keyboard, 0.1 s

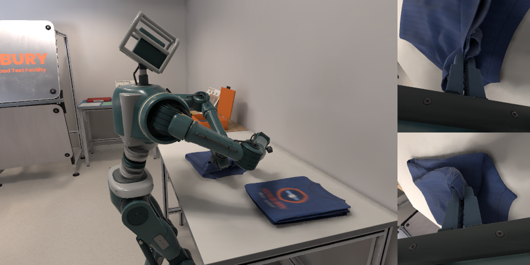R 231 515 1242, -27 72 64, 23 69 -69, 4. L 83 516 1179, -14 72 68, 36 68 -64, 4. Base. Camera 581, 0 28 96, 100 1 0

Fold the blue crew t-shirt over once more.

R> f5 s2 i1 x4 L> d1 f4 s2 i1 j1 x4
